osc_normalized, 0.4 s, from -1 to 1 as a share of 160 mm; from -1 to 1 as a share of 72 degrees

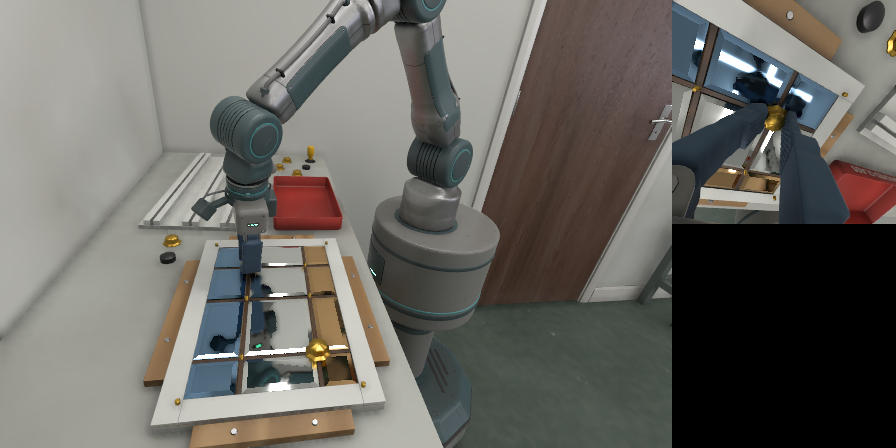R 492 258 35, 4 -19 -98, 19 -96 20, 22. Base. Camera 440 808 405, -17 -86 -48, -99 15 8

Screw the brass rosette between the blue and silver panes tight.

[-0.049, 0.014, -0.001, 0.003, 0.001, -0.597, 1.00, 0.000, 0.000, 0.000]
